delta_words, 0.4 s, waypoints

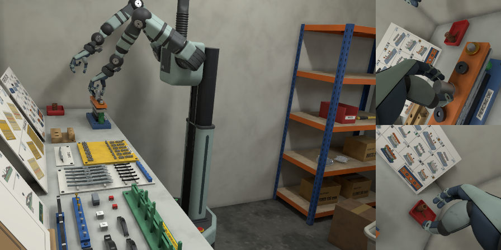R -572 216 1748, -1 100 -1, -91 -1 -42, 38, tips 13 14 104, 20 65 106, 5 65 105, -8 34 56. L -444 311 1648, 1 100 1, 100 -1 4, 29, tips 12 -18 105, 20 -60 105, 5 -60 105, -8 -34 55. Base. Camera 470, 2 26 97, 100 -8 0

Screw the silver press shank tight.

R away 1 close 1t500500500i500500500m500500500r500500500 L left 2 near 1 ccw 43t501499499i500499500m500500500r500500500 B500500500
